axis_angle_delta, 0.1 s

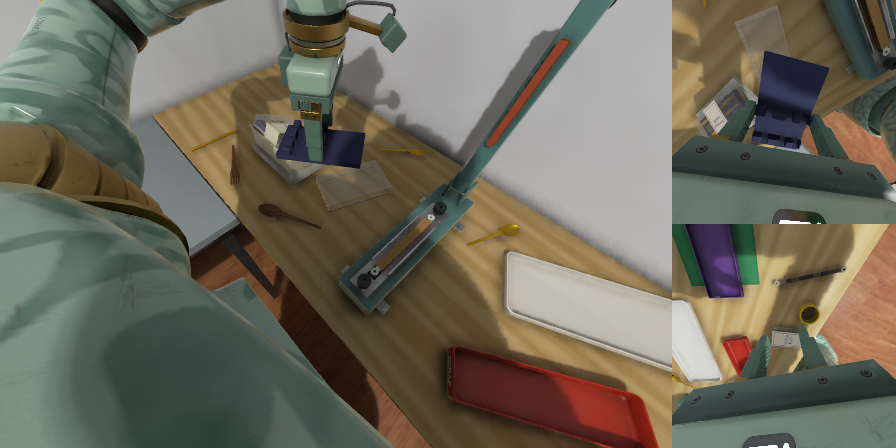R 402 -416 175, -1 0 -100, -81 -58 0, 40. L 456 292 173, -2 0 -100, -80 -60 1, 75. Base. Camera 254 49 421, 36 37 -86, 72 -69 0

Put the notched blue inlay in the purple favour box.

right position: 0.0 0.0 0.0
left position: 0.0 0.0 0.0; rotation: -0.87 0.29 0.39 0.1; gripper: 7.2
base: 0.0 -0.3 -0.2
